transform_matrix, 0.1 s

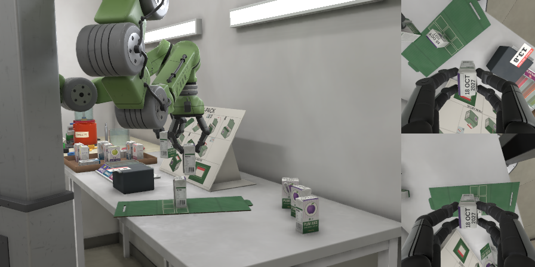R 366 -114 184, 1 0 -100, -62 78 -1, 29, tips 18 -23 146, 18 22 146, -18 25 146, -18 -23 146. L 458 42 202, 0 0 -100, -3 100 0, 28, tips 18 20 146, 18 -25 147, -18 -24 146, -18 24 146. Base. Camera -651 -881 387, 81 58 -13, 58 -82 -2
right matrix: -0.783 -0.622 0.013 0.366 -0.622 0.783 -0.004 -0.114 -0.007 -0.012 -1.000 0.184; gripper: 0.029; thumb: 0.018 -0.023 0.146; index: 0.018 0.022 0.146; middle: -0.018 0.025 0.146; ring: -0.018 -0.023 0.146
left matrix: -1.000 -0.031 0.001 0.458 -0.031 1.000 0.004 0.042 -0.001 0.004 -1.000 0.202; gripper: 0.028; thumb: 0.018 0.020 0.146; index: 0.018 -0.025 0.147; middle: -0.018 -0.024 0.146; ring: -0.018 0.024 0.146
base: 0.000 0.000 0.000

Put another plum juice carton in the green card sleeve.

right matrix: -0.757 -0.654 0.005 0.338 -0.654 0.757 0.002 -0.105 -0.005 -0.002 -1.000 0.182; gripper: 0.014; thumb: 0.018 -0.018 0.145; index: 0.018 0.014 0.144; middle: -0.018 0.019 0.145; ring: -0.018 -0.016 0.145
left matrix: -1.000 -0.031 0.001 0.458 -0.031 1.000 0.004 0.041 -0.002 0.004 -1.000 0.203; gripper: 0.013; thumb: 0.018 0.014 0.145; index: 0.018 -0.017 0.145; middle: -0.018 -0.018 0.144; ring: -0.018 0.018 0.145
